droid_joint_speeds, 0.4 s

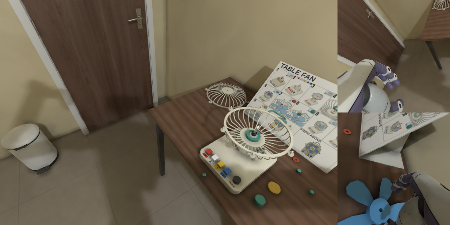R joints 71 81 -101 52 146 -43 -68, 469 -700 69, 0 0 -100, 98 19 0, 68, tips 15 5 124, 24 88 125, 6 88 125, -10 40 66, -22 40 59. L joints 90 119 -46 127 110 -87 15, 280 450 426, 0 -1 -100, -100 0 0, 26, tips 15 -26 124, 24 -67 126, 6 -67 125, -10 -40 66, -22 -39 59. Torso joints 682. Base. Head 10 44. Camera 131 14 638, 71 13 -69, 17 -98 0

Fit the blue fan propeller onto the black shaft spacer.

[-0.08, -0.02, 0.00, -0.02, 0.08, 0.05, -0.06, 0.30, 0.000, 0.000, 0.000, 0.000, 0.000, 0.000, 0.000, 0.000, 0.000, 0.000, 0.000, 0.000, 0.000, 0.000, 0.000, 0.00, 0.00, 0.00, 0.00, 0.00, 0.00, 0.00, 0.72, 0.000, 0.000, 0.000, 0.000, 0.000, 0.000, 0.000, 0.000, 0.000, 0.000, 0.000, 0.000, 0.000, 0.000, 0.000, 0.000, 0.000, 0.000, 0.000, 0.00, 0.00]
